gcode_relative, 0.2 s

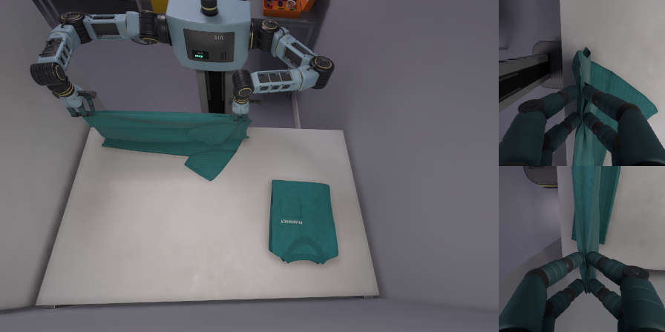R 355 -484 225, -14 0 -99, 99 2 -14, 1, tips 18 -5 131, 19 12 132, -19 14 131, -19 -3 131. L 345 126 218, -15 -1 -99, 99 2 -15, 0, tips 19 7 132, 19 -10 132, -19 -8 132, -19 9 132. Base. Camera 984 83 1056, -43 9 -90, 2 100 9

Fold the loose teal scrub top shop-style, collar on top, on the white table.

T1 G91 G1 X10.8 Y-0.5 Z-10.7 A-0.1 B-0.1 C-0.2 S0.0
T2 G91 G1 X14.7 Y-1.2 Z-12.5 A0.0 B0.1 C-0.6 S0.0
